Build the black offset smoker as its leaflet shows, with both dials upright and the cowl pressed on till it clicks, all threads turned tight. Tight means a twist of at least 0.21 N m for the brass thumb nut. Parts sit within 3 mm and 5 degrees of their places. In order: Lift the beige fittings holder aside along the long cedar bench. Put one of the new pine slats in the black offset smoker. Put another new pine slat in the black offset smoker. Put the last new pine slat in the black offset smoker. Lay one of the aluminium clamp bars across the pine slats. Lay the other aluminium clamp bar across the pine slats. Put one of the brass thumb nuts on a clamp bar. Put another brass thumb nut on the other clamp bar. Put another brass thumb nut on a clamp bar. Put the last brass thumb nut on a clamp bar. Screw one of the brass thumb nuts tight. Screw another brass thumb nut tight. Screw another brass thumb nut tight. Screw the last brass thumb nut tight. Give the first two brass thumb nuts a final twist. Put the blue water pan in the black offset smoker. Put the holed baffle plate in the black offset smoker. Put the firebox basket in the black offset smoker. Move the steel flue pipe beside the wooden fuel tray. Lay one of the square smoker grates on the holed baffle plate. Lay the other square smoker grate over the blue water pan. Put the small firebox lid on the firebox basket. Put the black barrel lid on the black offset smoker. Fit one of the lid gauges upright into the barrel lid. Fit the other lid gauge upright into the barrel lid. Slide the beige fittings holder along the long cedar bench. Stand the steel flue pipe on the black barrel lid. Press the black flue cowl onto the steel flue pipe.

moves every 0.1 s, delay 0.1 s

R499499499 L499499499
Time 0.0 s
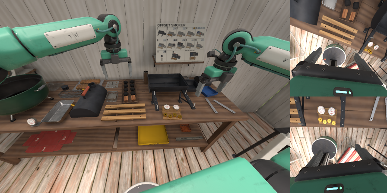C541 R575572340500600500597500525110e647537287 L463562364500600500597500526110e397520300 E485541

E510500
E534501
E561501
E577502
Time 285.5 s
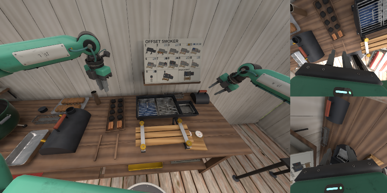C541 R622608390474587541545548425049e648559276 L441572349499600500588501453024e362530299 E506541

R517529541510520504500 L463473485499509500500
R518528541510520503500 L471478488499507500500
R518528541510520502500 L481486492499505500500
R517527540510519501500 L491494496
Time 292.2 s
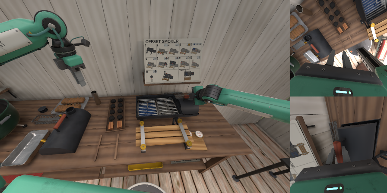C541 R579613380495571570506570429022e647559278 L425561343499600499581500442024e355532290 E506541

R500505498500500500500
R500505498
hold
hold
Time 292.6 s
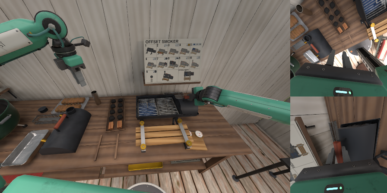C541 R579614381495570571504571430022e647560278 L425561343499600499581500442024e355532290 E506541

R500500499
R500497499
R502496499
R504496500500500499500
R504497500
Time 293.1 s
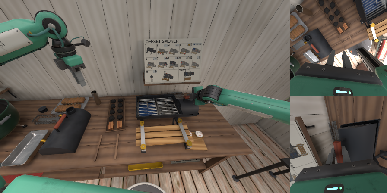C541 R580614380495571570506570429022e647559277 L425561343499600499581500442024e355532290 E506541

R502500499
R501502499
R500504499
R500504499
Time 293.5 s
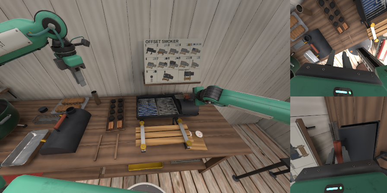C541 R581614381495570571504571430022e648560277 L425561343499600499581500442024e355532290 E506541

hold
hold
hold
R499499500
R499496500500500498500
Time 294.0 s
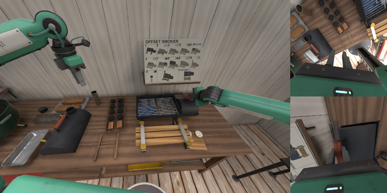C541 R581614381495570571504571430022e648560277 L425561344499600499581500442024e355532290 E506541

R499494500501500497500
R500494499502501496500
hold
hold
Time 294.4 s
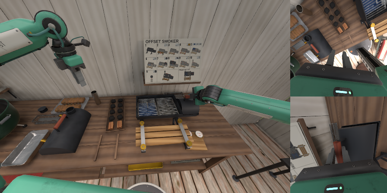C541 R581613381498570571506571430022e647559277 L425561343499600499581500442024e355532290 E506541

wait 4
R500498498
hold
hold
hold
R499500498
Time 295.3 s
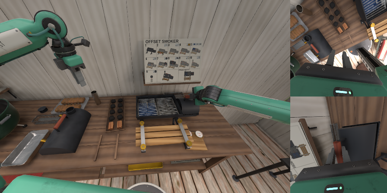C541 R581613380499570572507572430022e647559277 L425561343499600499581500442024e355532290 E506541

R499502499500501500500
R499504499
R500504499
hold
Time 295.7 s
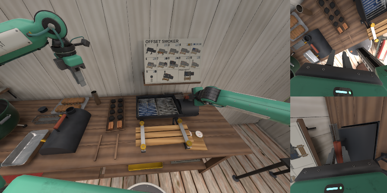C541 R581615381499570571506571430022e647560278 L425561343499600499581500442024e355532290 E506541

hold
hold
R500500499500500500520
hold
hold
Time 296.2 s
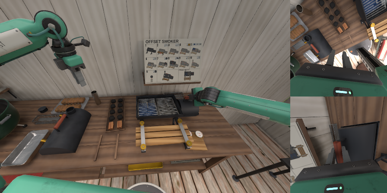C541 R581615381500570572506572430041e647561278 L425561343499600499581500442024e355532290 E506541

hold
R501498497 L498501499500500500524
R502490489499499500500 L490508499500497500500
R502480479498498500500 L480517499500494500500
